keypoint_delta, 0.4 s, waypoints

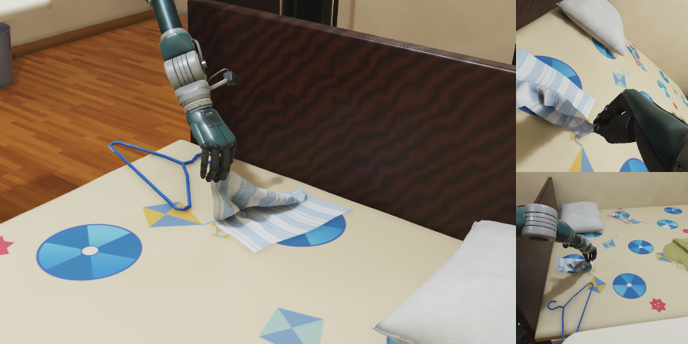R -65 687 1330, -1 100 -3, 61 -2 -79, 0, tips 16 42 125, 22 50 126, 5 49 126, -13 47 122, -28 49 109. Camera 805, 1 46 89, 100 -2 0

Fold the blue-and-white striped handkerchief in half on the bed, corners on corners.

R488493507499500498499499498t504534482i497481490m500488493r500500500l500500500
